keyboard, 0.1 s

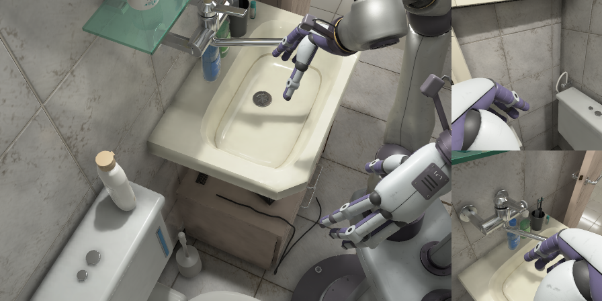R 106 727 602, -47 86 -20, -2 22 98, 106, tips 16 -12 136, 28 115 137, 5 116 138, -18 116 134. L 183 655 300, -41 88 25, 59 4 81, 106, tips 17 12 136, 28 -115 137, 5 -116 138, -18 -116 134. Camera 1055, -1 86 50, 100 2 0

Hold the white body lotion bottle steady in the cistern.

R> thumb 4 2 1 index 0 2 -1
